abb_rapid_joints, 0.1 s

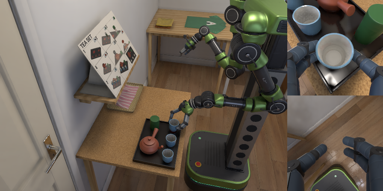R joints 38 -18 145 42 -97 93, 382 -359 151, 41 -29 -87, -57 -82 0, 28, tips 0 -23 146, 12 22 146, -12 22 147. L joints 4 -43 135 2 -31 116, 359 314 64, 49 59 -64, 77 -64 0, 49, tips 0 33 145, 12 -34 146, -12 -33 146. Torso joints 573. Base. Camera 314 1288 1070, 17 -75 -64, -98 -22 0
T_ROB_R: MoveAbsJ [37.8,-18.0,145.3,41.6,-97.0,93.0], vmax, fine, tool0;
T_ROB_R: g_MoveTo 28.2;
T_ROB_R: Set_thumb [0.0,-23.3,145.7];
T_ROB_R: Set_index [11.5,21.6,146.5];
T_ROB_R: Set_middle [-11.5,22.5,146.9];
T_ROB_L: MoveAbsJ [3.8,-43.0,134.8,2.3,-31.5,115.7], vmax, fine, tool0;
T_ROB_L: g_MoveTo 49.3;
T_ROB_L: Set_thumb [0.0,32.8,144.8];
T_ROB_L: Set_index [11.5,-33.7,146.3];
T_ROB_L: Set_middle [-11.5,-33.5,146.5];
Set_torso [573.0];
Set_base [0.0,0.0,0.0];

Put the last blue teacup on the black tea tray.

T_ROB_R: g_MoveTo 28.0;
T_ROB_R: Set_thumb [0.0,-23.7,145.9];
T_ROB_R: Set_index [11.5,21.5,146.5];
T_ROB_R: Set_middle [-11.5,22.6,146.9];
T_ROB_L: MoveAbsJ [3.7,-42.8,132.5,2.3,-29.3,115.6], vmax, fine, tool0;
T_ROB_L: g_MoveTo 34.8;
T_ROB_L: Set_thumb [0.0,20.2,142.0];
T_ROB_L: Set_index [11.5,-22.1,144.5];
T_ROB_L: Set_middle [-11.5,-22.0,144.6];
Set_base [0.0,-0.1,0.0];
